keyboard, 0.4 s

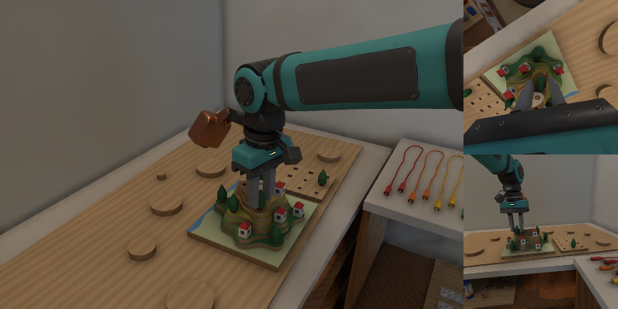R 53 431 605, 0 100 0, -73 0 -68, 30. Camera 503, 0 49 87, 100 1 0

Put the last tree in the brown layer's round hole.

> d23 r49 w25 q1
